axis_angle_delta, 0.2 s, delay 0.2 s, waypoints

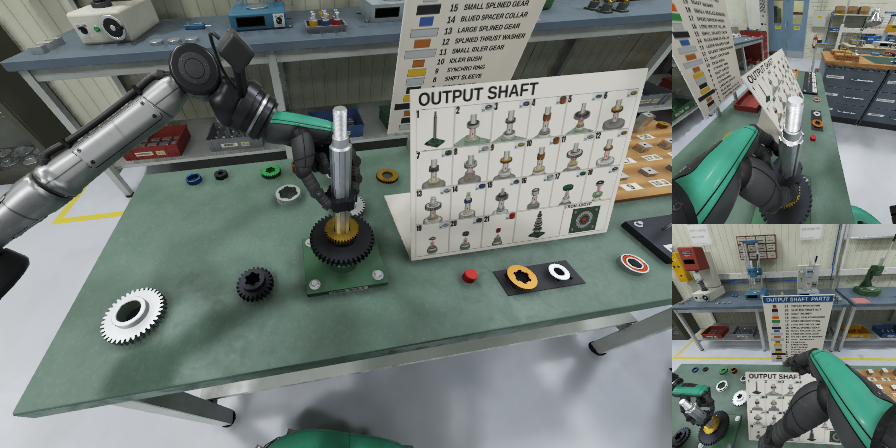R 502 -259 460, 0 61 -79, 100 0 0, 96, tips 15 -12 123, 21 106 124, 4 106 125, -13 107 122, -28 104 102. L 473 40 180, -45 -41 -79, -68 73 1, 23, tips 15 -20 124, 14 -71 125, 6 -45 62, -10 -42 56, -22 -41 51. Base. Camera 192 9 431, 66 9 -75, 11 -99 -3

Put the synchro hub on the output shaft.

right position: -0.1 0.1 0.0; thumb: 0.0 0.0 0.0
left position: 0.0 0.1 -5.5; rotation: 0.26 -0.70 0.67 0.1; gripper: 0.7; thumb: 0.2 -2.7 -0.8; index: 0.5 2.8 -1.0; middle: 0.0 0.1 0.1; ring: 0.0 0.1 0.1; little: 0.1 0.2 0.1
base: 0.0 0.0 0.0
